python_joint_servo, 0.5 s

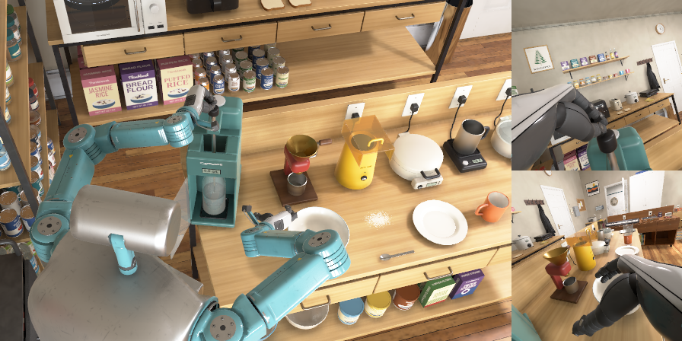R joints 101 25 -132 111 15 -68 -172, 549 -98 251, 57 55 -61, 69 -72 0, 87, tips 15 -4 124, 21 98 126, 4 98 126. L joints 90 31 -69 103 17 -93 98, 616 162 532, 70 -9 -70, -62 -56 -54, 0, tips 14 -41 124, 22 -48 125, 4 -49 125. Torso joints 485. Camera -420 -507 1650, 59 29 -75, 49 -87 5
right.servo_j([1.771, 0.438, -2.305, 1.945, 0.270, -1.193, -3.005])
right.gripper.move(0.087)
right.move_thumb(0.015, -0.004, 0.124)
right.move_index(0.021, 0.098, 0.126)
right.move_middle(0.004, 0.098, 0.126)
left.servo_j([1.579, 0.547, -1.212, 1.800, 0.300, -1.619, 1.718])
left.gripper.move(0.000)
left.move_thumb(0.014, -0.041, 0.124)
left.move_index(0.022, -0.048, 0.125)
left.move_middle(0.004, -0.049, 0.125)
torso.move(0.485)

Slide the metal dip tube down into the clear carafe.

right.servo_j([1.768, 0.433, -2.304, 1.935, 0.273, -1.188, -3.007])
right.gripper.move(0.086)
left.servo_j([1.500, 0.565, -1.251, 1.825, 0.233, -1.592, 1.775])
left.move_thumb(0.015, -0.047, 0.122)
left.move_index(0.021, -0.042, 0.123)
left.move_middle(0.004, -0.047, 0.125)
